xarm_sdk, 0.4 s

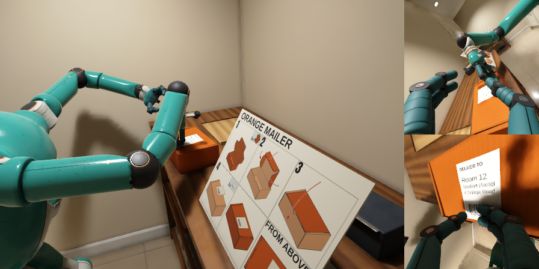R 569 84 953, 0 53 -85, -1 -85 -53, 17, tips 0 -17 145, 12 17 147, -12 18 147. L 547 209 1066, 21 -98 -1, -67 -14 -73, 50, tips 0 34 146, 12 -33 147, -12 -33 147. Base. Camera 402 -857 1333, 26 89 -37, 95 -31 -8
right.set_servo_cartesian([569.2, 83.5, 953.0, -147.7, 0.6, -0.6])
right.set_gripper_position(118)
right.move_thumb(0.0, -16.8, 145.3)
right.move_index(11.5, 17.4, 147.1)
right.move_middle(-11.5, 18.2, 146.9)
left.set_servo_cartesian([547.4, 208.8, 1066.0, -91.0, -43.0, -167.0])
left.set_gripper_position(340)
left.move_thumb(0.0, 34.5, 145.9)
left.move_index(11.5, -33.2, 146.7)
left.move_middle(-11.5, -33.0, 147.0)
base.move(0.0, 0.0, 0.0)

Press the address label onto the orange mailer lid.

right.set_servo_cartesian([566.5, 53.6, 1015.8, -147.8, 0.8, 0.8])
right.set_gripper_position(352)
right.move_thumb(0.0, -34.0, 145.2)
right.move_index(11.5, 34.8, 147.0)
right.move_middle(-11.5, 34.3, 146.3)
left.set_servo_cartesian([547.6, 208.7, 1066.2, -91.0, -43.0, -167.0])
left.move_thumb(0.0, 34.6, 145.9)
left.move_index(11.5, -33.3, 146.7)
left.move_middle(-11.5, -33.1, 147.0)
